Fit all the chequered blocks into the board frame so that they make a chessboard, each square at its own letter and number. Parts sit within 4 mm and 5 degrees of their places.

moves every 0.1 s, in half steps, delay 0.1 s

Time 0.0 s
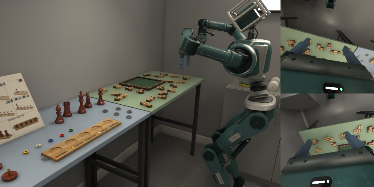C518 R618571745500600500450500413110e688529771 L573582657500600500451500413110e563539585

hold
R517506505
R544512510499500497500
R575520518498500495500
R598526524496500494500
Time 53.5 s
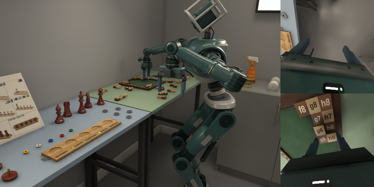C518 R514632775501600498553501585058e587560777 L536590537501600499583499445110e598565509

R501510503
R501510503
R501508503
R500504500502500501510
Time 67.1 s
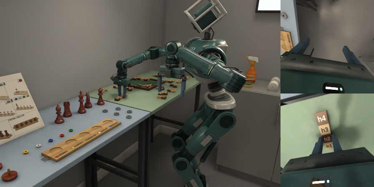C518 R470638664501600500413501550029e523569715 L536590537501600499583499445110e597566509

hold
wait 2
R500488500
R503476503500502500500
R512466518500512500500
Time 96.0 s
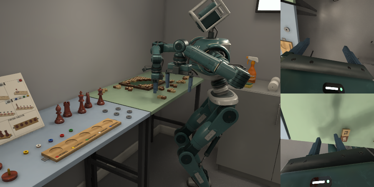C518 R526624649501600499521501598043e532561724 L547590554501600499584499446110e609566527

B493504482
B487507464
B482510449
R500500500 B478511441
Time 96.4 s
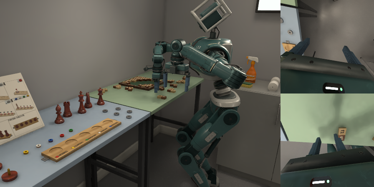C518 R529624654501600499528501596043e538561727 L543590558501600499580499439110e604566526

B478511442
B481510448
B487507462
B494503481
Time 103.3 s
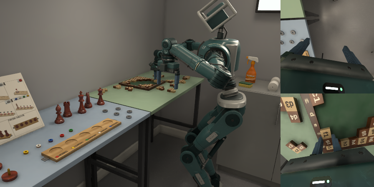C518 R536632752499600500416500554028e604562780 L535590568500600499567499426110e587566525

R501508503
R502508501
R503510499
R503510499
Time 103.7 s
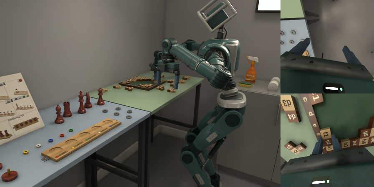C518 R536634753499600500416500554028e605563781 L535590568500600499567499426110e587566525

R502506501
R502504501500500500510
R502502501500500500506
hold
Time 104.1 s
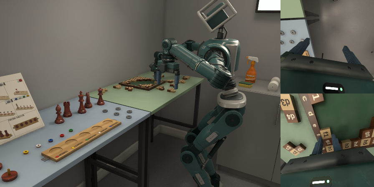C518 R536635753499600500416499554034e605563781 L535590568500600499567499426110e587566525

hold
hold
hold
R500486500
R502472501500496500500
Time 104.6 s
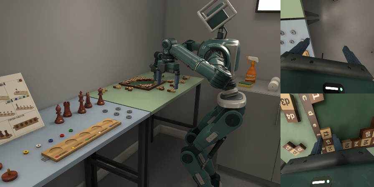C518 R537635753499600500416500554034e605563781 L535590568500600499567499426110e587566525

R511462505500484500500
R525462513500468500500
R542470524500444500500
R556482532499426497539
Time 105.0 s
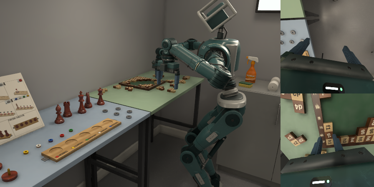C518 R540627755499600500407499538034e609561782 L535590568500600499567499426110e587566525

R562492537501416498500
R566498539501412498500e571494517
R566504539501412498500
R564506538501412498500
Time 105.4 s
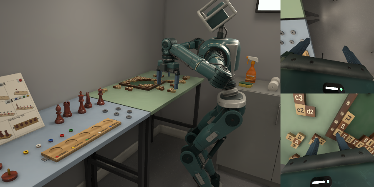C518 R556625764500600500406500467065e627559787 L535590568500600499567499426110e587565525

R558510533501420498500
R549510527500432500500
R533508518500454500500
R519506512501474498500
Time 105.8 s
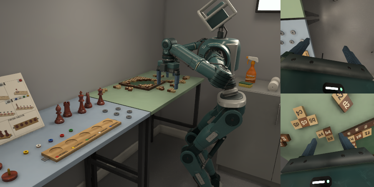C518 R566627770499600500431500428073e637560788 L535590568500600499567499426110e587565525

R507506505
R502506501500498500500
R500504500
hold
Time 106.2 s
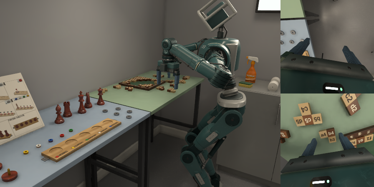C518 R567628771500600500437500423073e640561788 L535590568500600499567499426110e587565525

hold
R500508500
R500516500
R500524500
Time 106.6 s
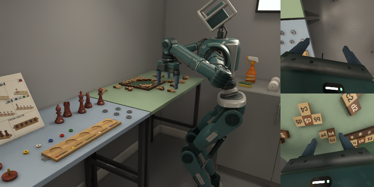C518 R568630771500600500436500423073e640561788 L535590568500600499567499426110e587565525

R500528500
R500528500
R500524500
R502518501
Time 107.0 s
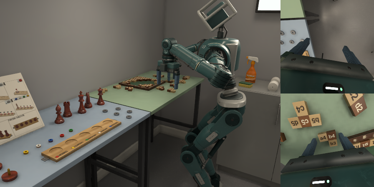C518 R568635771500600500436500423073e639562788 L535590568500600499567499426110e587565525

R500510500
hold
hold
R500500500500500500474
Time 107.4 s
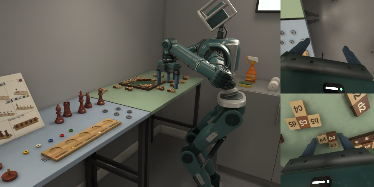C518 R567637771500600500436500423073e638562788 L535590568500600499567499426110e587565525

hold
hold
hold
hold
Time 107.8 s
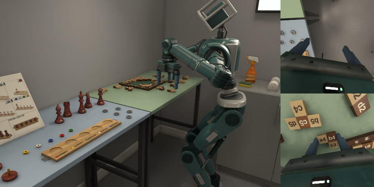C518 R567637771500600500436500423059e638562788 L535590568500600499567499426110e587565525

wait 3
R500490500
R498478499500502500500
R490468494500516500500
R476464485500532500500
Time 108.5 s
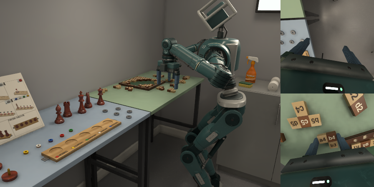C518 R567634771500600500435500424058e639562788 L535590568500600499567499426110e587565525

R455464477500552500500e456490501
R440466468500572500500e436486497 Le498502499
R432476465500580500500
R431486462500584500500
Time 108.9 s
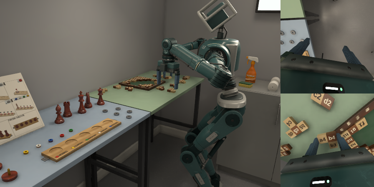C518 R557627765500600501409500460058e630560787 L535590568501600499567499426110e587566525

R431494462499584502500
R431498462499586502500
R431500462500588500500
R431500462500586500500e427498472
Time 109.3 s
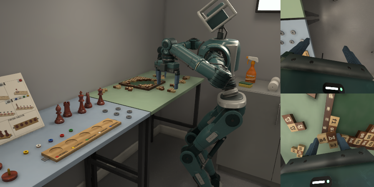C518 R542626757500600500403500523058e613560784 L535590568500600499567499426110e587566525

R431500462502586501500e429494468 Le500504500
R430500464501586503500e430500464
R430500464501586503500e434504461
R431500462499586502500e435504458
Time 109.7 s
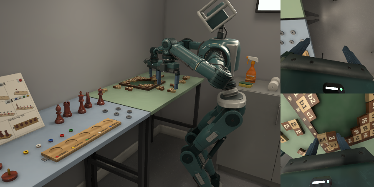C518 R526626748501600500436501577058e597560777 L535590568500600499567499426110e587566525

R429500462499586502500e435504453
R431500462500584500500e437502448
R431500462502584501500
R432502465502582501500
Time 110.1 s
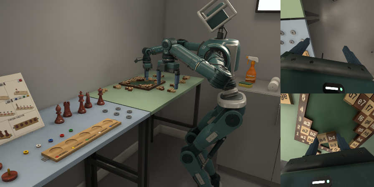C518 R511626740501600499495501600058e583560766 L535590568501600499567499426110e587566525

R438506467499576502500
R449508472499566502500
R465508481502546501500
R479506489502524501500
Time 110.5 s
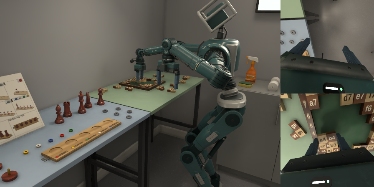C518 R499627733501600499547501588058e572562752 L535590568500600499567499426110e587566525

R491506496499510502500
R498508499
R501506503500500500500
R500504500
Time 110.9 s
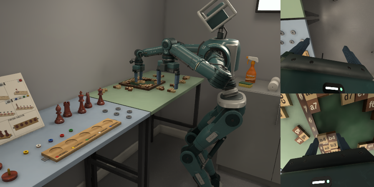C518 R497629732500600499553501585058e570563749 L535590568500600499567499426110e587566525

R500502500
R500502500
hold
hold
hold
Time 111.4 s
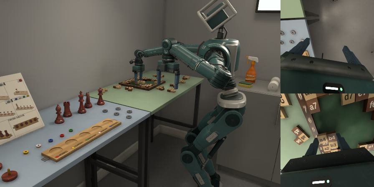C518 R497630732500600499553501585058e570564749 L535590568500600499567499426110e587566525

R500502500
R499506502
R499506502
R500506500
R500506500
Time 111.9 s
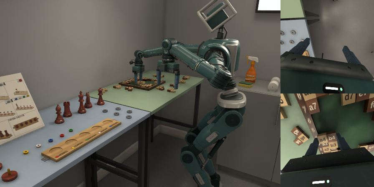C518 R497631733500600499553501585058e570564749 L535590568500600499567499426110e587566525

R500508500
R501506498
R503506499
R503508499
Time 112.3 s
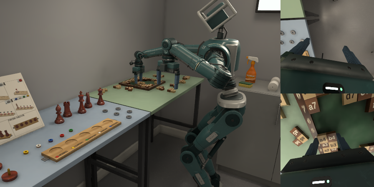C518 R497632732500600499553501585058e570565748 L535590568500600499567499426110e587566525

R500510500
R499510497
R499510497
R500508500
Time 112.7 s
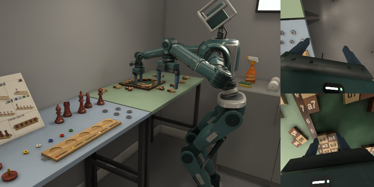C518 R497634732500600499553501585058e570566748 L535590568500600499567499426110e587566525

R500504500500500500510
R500502500501500498506
hold
hold
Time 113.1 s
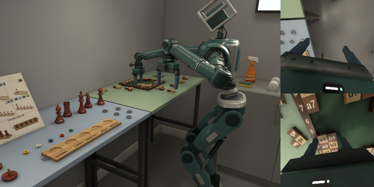C518 R497635732501600499553500585064e569567748 L535590568500600499567499426110e587566525

hold
hold
R500486500
R502472501499502502500
R519462512499512502500
